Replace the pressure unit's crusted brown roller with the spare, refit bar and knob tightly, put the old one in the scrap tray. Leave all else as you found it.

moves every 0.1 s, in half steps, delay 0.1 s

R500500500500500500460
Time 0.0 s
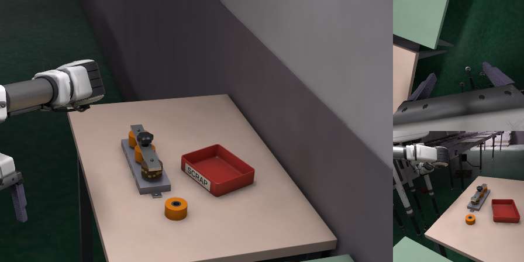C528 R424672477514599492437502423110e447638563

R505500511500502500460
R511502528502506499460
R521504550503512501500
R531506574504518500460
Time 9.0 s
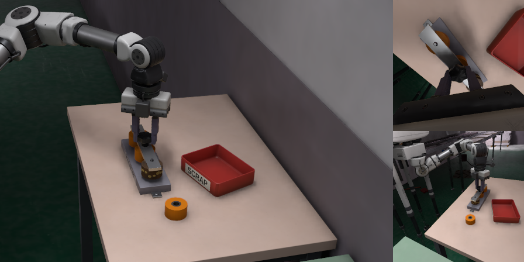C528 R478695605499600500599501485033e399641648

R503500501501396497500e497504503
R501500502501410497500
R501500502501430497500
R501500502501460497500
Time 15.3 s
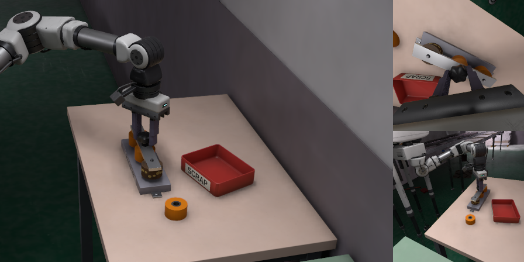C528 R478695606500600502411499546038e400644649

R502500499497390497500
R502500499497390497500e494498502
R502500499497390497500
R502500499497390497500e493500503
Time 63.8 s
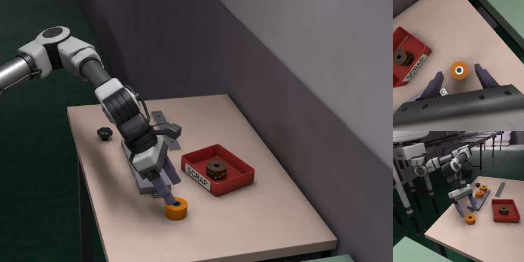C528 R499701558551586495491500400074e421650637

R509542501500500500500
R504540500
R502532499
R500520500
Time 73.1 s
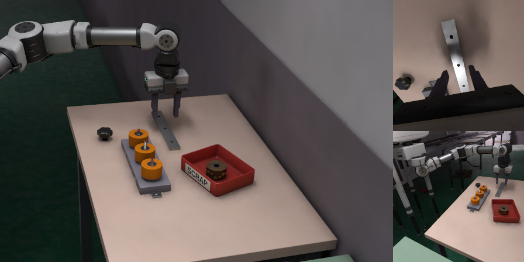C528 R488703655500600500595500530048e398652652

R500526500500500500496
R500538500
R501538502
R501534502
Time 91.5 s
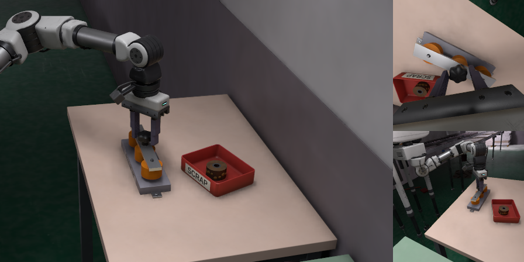C528 R478694606500600500411500546048e399644649

R502500499498390501500e496482495
R500500500500390500500e498498501
R500500500500390500500
R499500498498390501500e503506501
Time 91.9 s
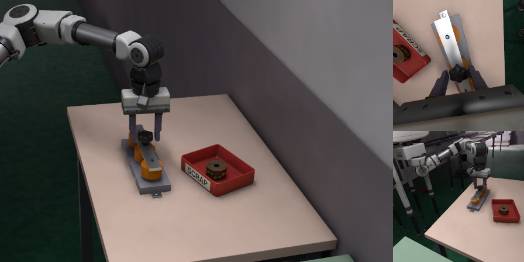C528 R478694606500600500406500467048e398640648

R500498500497388499500e499506503
R500500500499388498500e498502501
R500500500500390500500e502500499
R500500500498390501500
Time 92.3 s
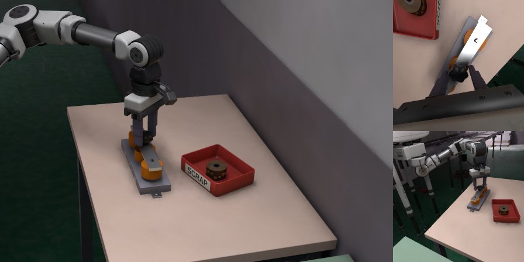C528 R478694606500600500459500409048e398640648

R500500500498390501500e501504502
R500498500498390501500e501506502
R502500499498390501500e503504501
R500500500500390500500e501504502
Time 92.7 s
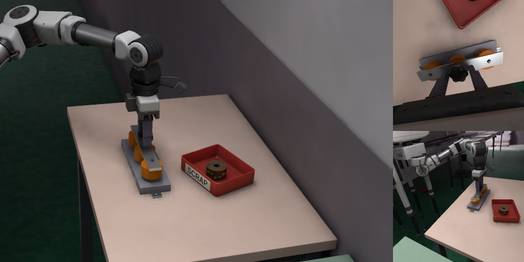C528 R478694606500600500538499407048e398640648

R500500500500390500500
R500500500498390501500e500500500
R500498500498388501500e500502500
R500500500498390501500e499496498
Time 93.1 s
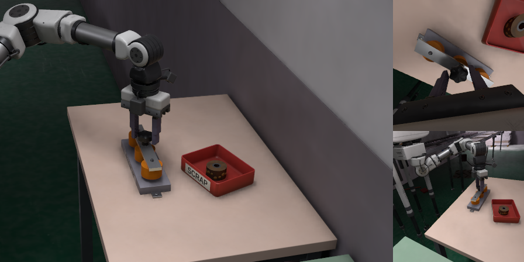C528 R478694606500600500593500463048e398640648

R500500500500390500500e500502500
R500500500500398500500
R500500500498416501500e499494498
R500498500498444501500
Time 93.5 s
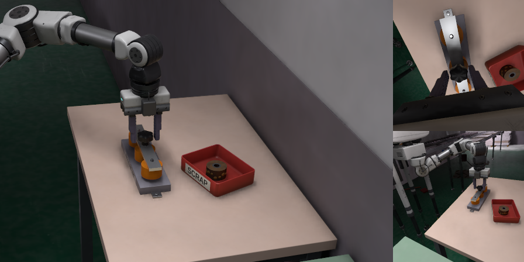C528 R478694606501600500592499540048e398640648

R500500500500474500500
hold
hold
R500500500500502500460
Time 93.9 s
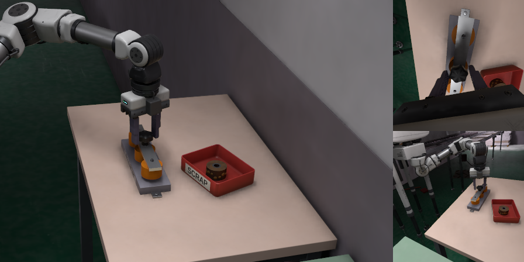C528 R478694606501600500578499562048e398638648

R500500500500500500460
R500500500500500500460
hold
R500500500500500500490
R500500500500500500490
R500500500500514500490
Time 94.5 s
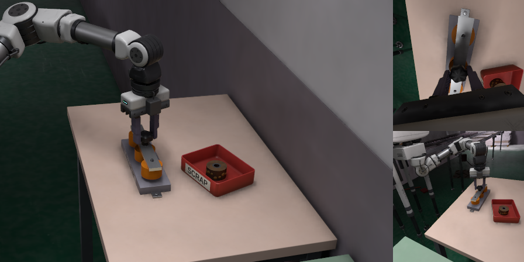C528 R478694606501600500578499562038e398638648

R500500500500540500500
R500500500500570500500
R500500500500594500500
R500500500502606499500
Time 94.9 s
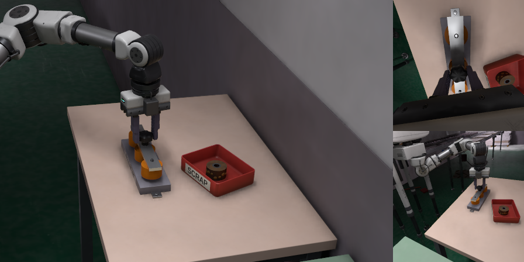C528 R478694606501600500589500546038e398641648

R498500501502608499500
R498500501502610499500
R498500501502610499500e509532505
R498500501504610498500
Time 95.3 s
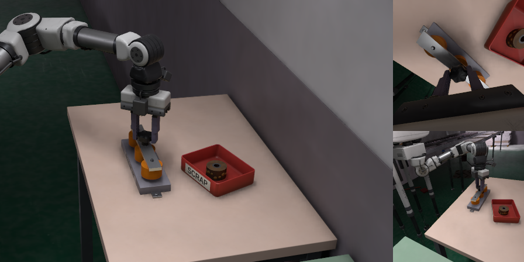C528 R478694606500600499592500461038e400646650

R498500501503610497500
R498500501501612497500
R498500501501612497500e498498501
R498500501501610497500
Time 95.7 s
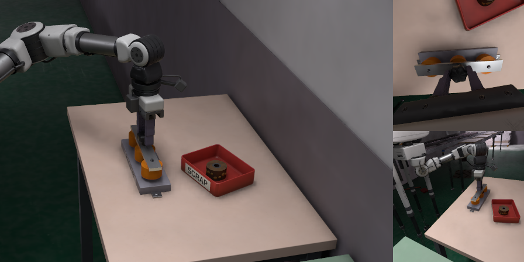C528 R478694606500600499535500406038e401652650

R498500501501610497500
R498500501501612497500e494492500
R498500501501610497500
R498500501501610497500e498500501
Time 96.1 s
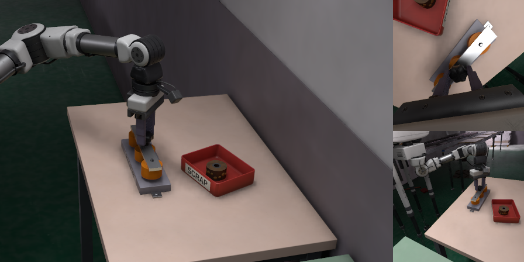C528 R478694606499600499456499410038e401651650

R499500503501610497500
R498500501500612496500e494490500
R499500503500612496500
R499500503500610496500
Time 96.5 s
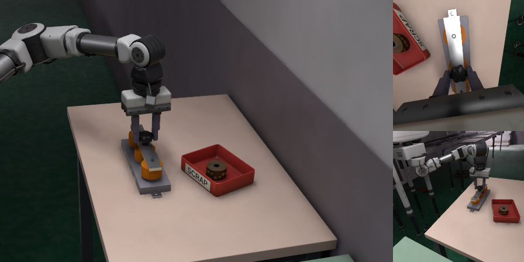C528 R478694606499600500405499470038e402651650

R499500503500610496500e493496503
R498500501500610496500e490488502
R499500503500610496500
R499500503500610496500
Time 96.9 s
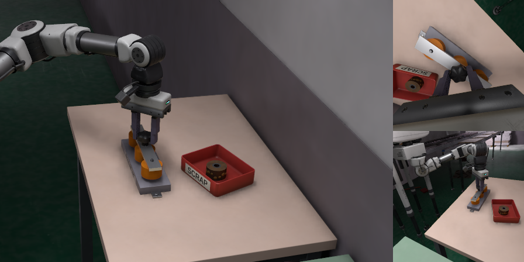C528 R478694606498600500412499548038e402650650

R501500502500612496500e491496504
R500500500498612496500
R500500500498610496500
R499500503498600496500
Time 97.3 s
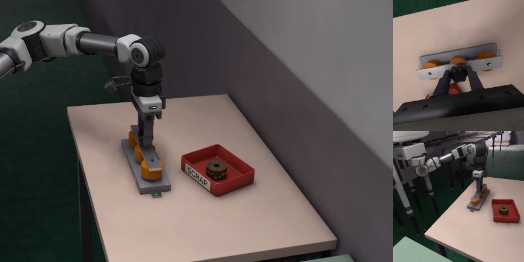C528 R478694606499600501475499597038e402651650

R499500503498584496500
R498500501499556498500
R500500500499526498500
hold
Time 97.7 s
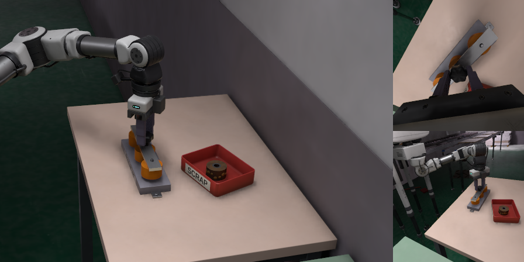C528 R478694606500600501535499594038e402655650

hold
R499500503497500499510
hold
R498500501499498498500
R500500500
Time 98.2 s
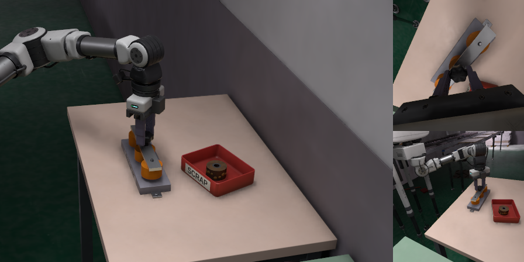C528 R478694606500600501538500592043e402655651

R502500499498494501500
R502500499498474501500
R500500500500446500500
R500500500500418500500e491476499
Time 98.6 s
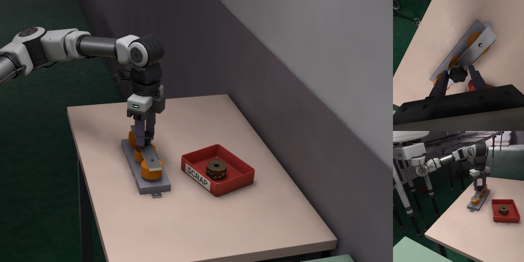C528 R478694606500600500530500595048e402655651

R500500500498400501500
R500498500498392501500
R500500500500390500500
R500500500500390500500
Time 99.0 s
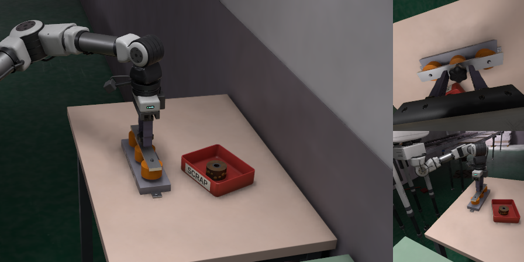C528 R478694606500600500463500593048e401650650

R499500498498390501500
R500500500498390501500
R500500500500390500500
R500500500500390500500
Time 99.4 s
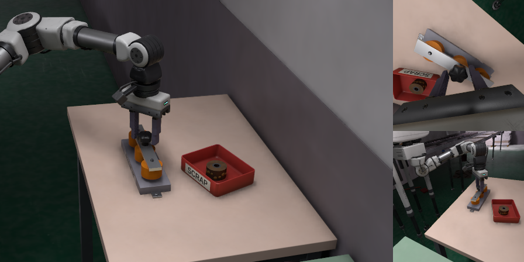C528 R478694606500600500407500538048e399644649

R500498500497390499500
R500500500497388499500e496496500
R500500500498388501500
R500500500498390501500e502502499
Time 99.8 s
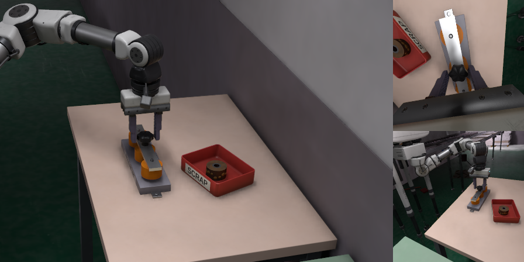C528 R478694606500600500409500458048e398640648

R500498500500390500500e501504502
R499500498500390500500e501504502
R500500500498390501500e501506502
R500500500498390501500
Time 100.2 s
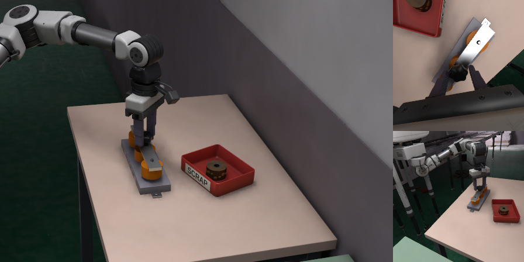C528 R478694606500600500458500409048e398640648

R500500500498390501500e500498500
R500500500500390500500e501504502
R500502500500390500500
R500500500500390500500e500502500
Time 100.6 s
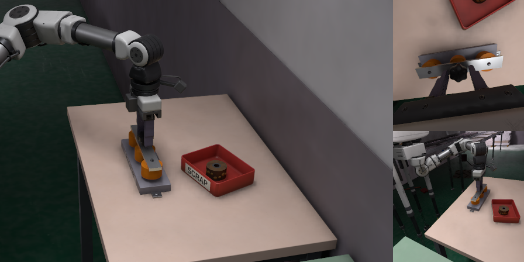C528 R478694606500600500546500411048e398640648

R500498500498390501500
R500500500498390501500e499494498
R500500500498388501500e501504502
R500500500498388501500
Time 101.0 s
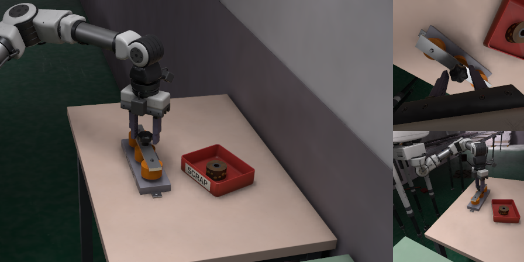C528 R478694606500600500596500472048e398639648

R500502500500392500500e498484494
R500500500500408500500
R500500500500430500500
R501500502500460500500
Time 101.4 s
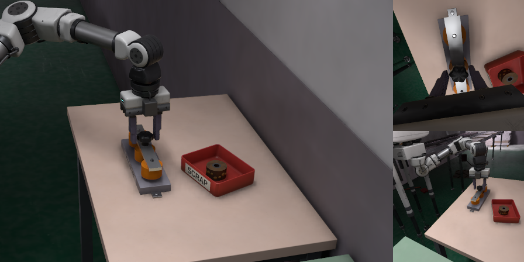C528 R478694606500600500589500546048e397637647

R500498500500486500500
hold
R500500500498500501460
R500500500500500500460
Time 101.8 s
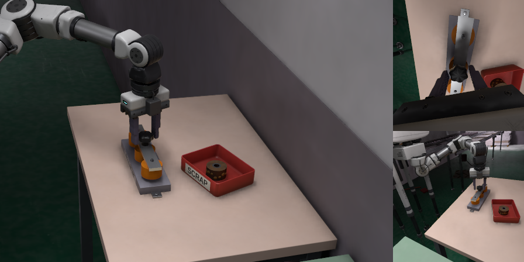C528 R478694606500600500579499562048e397635646

R500500500500500500460
hold
R500500500500500500460
R500500500500500500466
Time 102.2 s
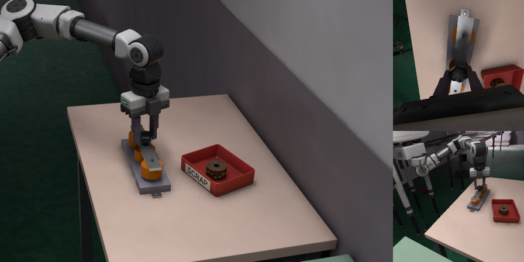C528 R478694606500600500579500562034e397635646

R500500500500504500500
R500500500500528500500
R500500500500556500500
R500502500502582499500
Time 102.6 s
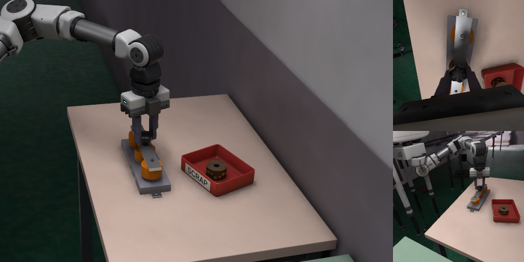C528 R478694606500600500583500555033e397636647

R500502500502600499500
R500502500502608499500
R500502500502610499500
R500502500502610499500e508538510
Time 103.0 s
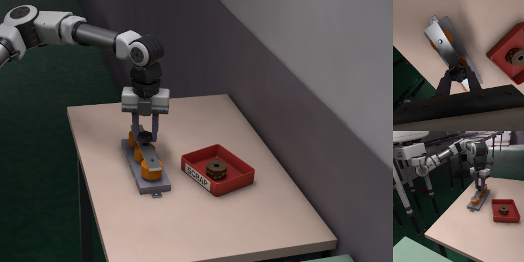C528 R478694606500600499600500490033e398641648

R498500501501610497500
R498502501501610497500
R498502501503610497500
R498502501501612497500
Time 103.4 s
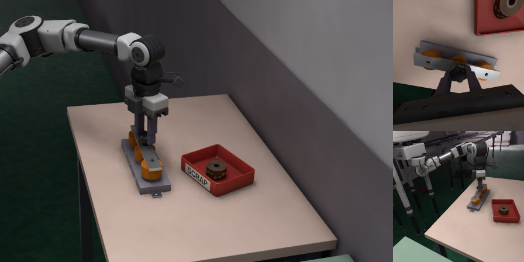C528 R478694606499600499569500428033e401648650

R498502501501612497500
R498502501500610496500e494500502
R498502501500610496500
R498502501500610496500
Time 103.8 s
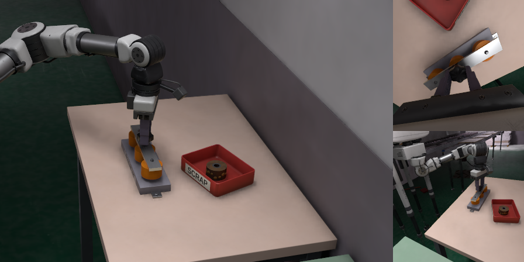C528 R478694606499600500485500401033e402651650

R498502501500610496500e495508504
R498502501500610496500e490490502
R499502503501612497500
R499502503501612497500
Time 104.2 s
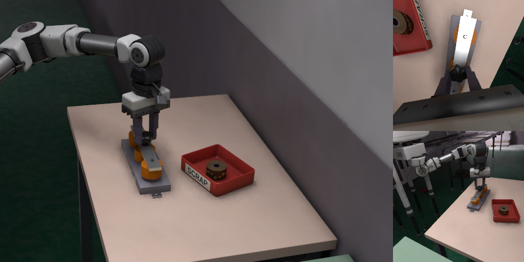C528 R478694605499600500418499443033e402651650

R499502503499610498500e492504506
R499502503499610498500e492488501
R499502503499610498500
R499502503499610498500e497508503
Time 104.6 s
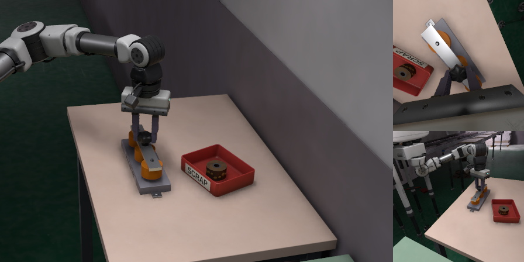C528 R478694605499600500402499520033e401651650

R499502503499610498500e491496504
R499502503499610498500
R501502502499610498500
R501502502499610498500
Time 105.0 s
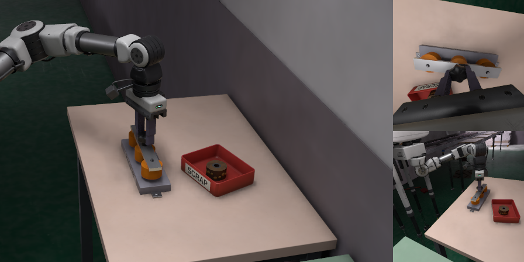C528 R478694606499600500447499585033e401651650

R501502502499608498500
R501502502499592498500
R501502502499572498500
R501500502499542498500
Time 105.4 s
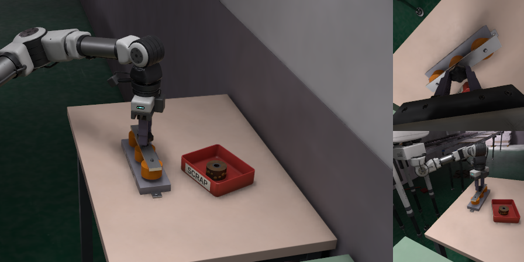C528 R478694606499600501520500598033e403656650

hold
hold
hold
R500500500499498498515
hold
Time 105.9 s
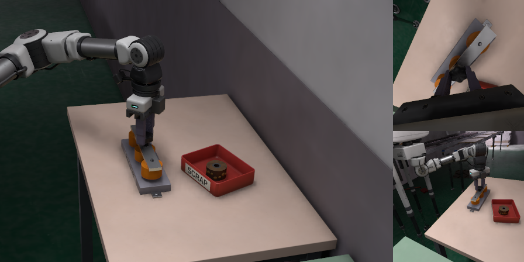C528 R478694606499600501538500592033e403656651

hold
hold
hold
hold
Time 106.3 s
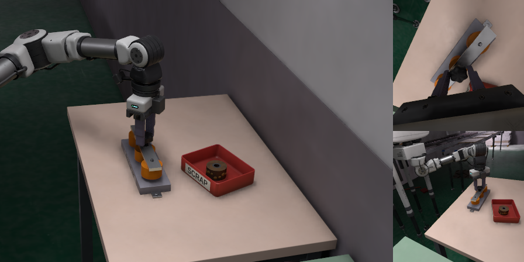C528 R478694606500600500538500593048e403656651

R500500500499486498500
R500500500500460500500
R500500500498432501500
R502500499498408501500
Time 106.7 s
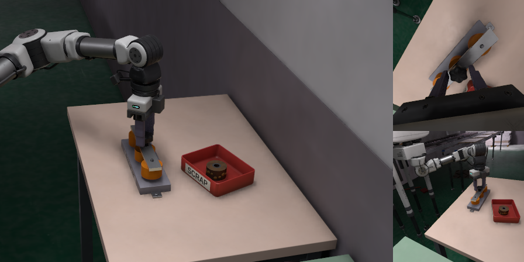C528 R478694606500600500525500597048e402656651

R500500500498394501500
R500500500500390500500
R500500500500390500500
R500500500498390501500
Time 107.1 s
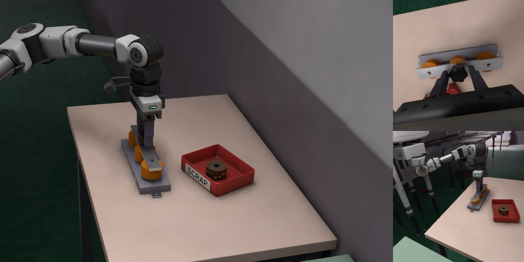C528 R478694606500600500463500593048e401652650

R500500500498390501500
R500500500498390501500e490468496
R500500500500390500500
R500500500500390500500
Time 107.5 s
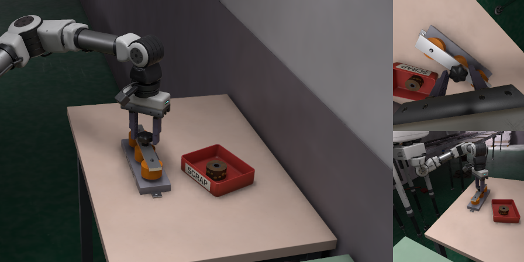C528 R478694606500600500404500528048e400646650

R500500500497390499500
R500500500497390499500
R500500500498390501500e499496498
R500500500498390501500
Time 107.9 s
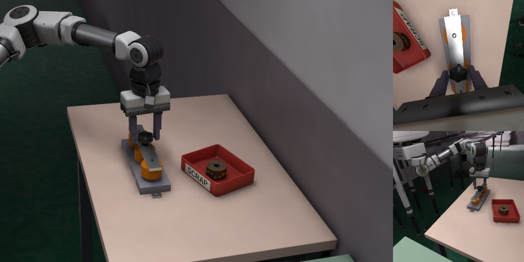C528 R478695606500600500414500450048e398640648

R500500500498390501500e500500500
R500498500500390500500e503504501
R499500498500390500500
R500502500498388501500e501508502
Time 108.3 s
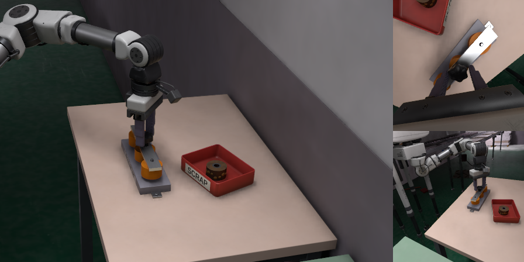C528 R478694606500600500477500403048e398640648

R500500500498388501500
R500500500498390501500e500500500
R500498500500390500500e503504501
R500500500500390500500
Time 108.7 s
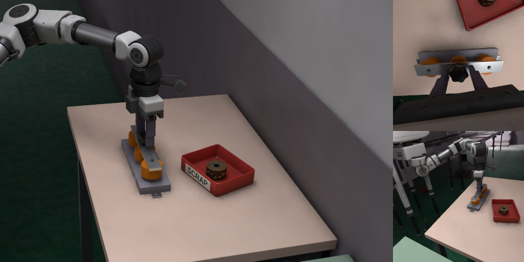C528 R478694606500600500555500416048e398639648

R500502500498390501500e502502499
R500500500498390501500e501504502
R500500500498390501500e499494498
R500500500500390500500e502500499
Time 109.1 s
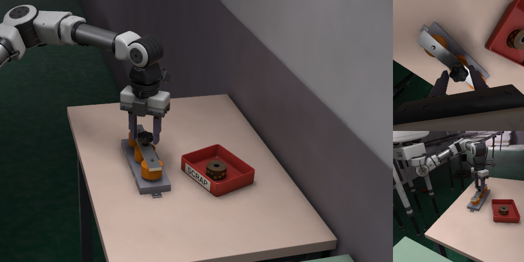C528 R478695606500600500598500482048e398640648

R500500500500398500500
R500500500498416501500e499494498
R500500500498444501500
R500500500500474500500
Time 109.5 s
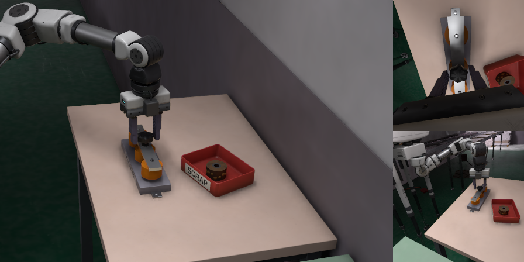C528 R478694606500600500585500552048e398639648

hold
hold
R500500500500502500460
R500500500500500500460
R500500500500500500460
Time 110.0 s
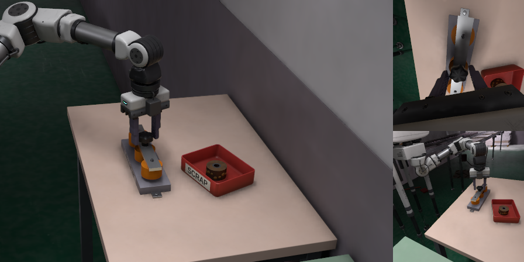C528 R478694606500600500579500561048e398638647

hold
R500500500500500500461
hold
R500500500500514500500
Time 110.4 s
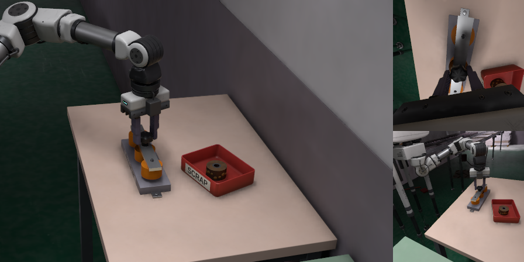C528 R478694606500600500579500561038e398638647

R500500500500540500500
R500500500500570500500
R500500500500594500500
R500500500502606499500
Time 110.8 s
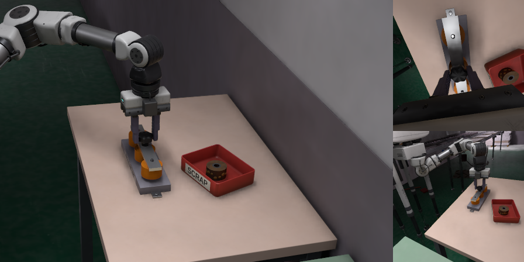C528 R478694606500600500596500529038e398640648

R500500500502608499500
R500500500502610499500e506534508
R498500501502610499500
R498500501503610497500
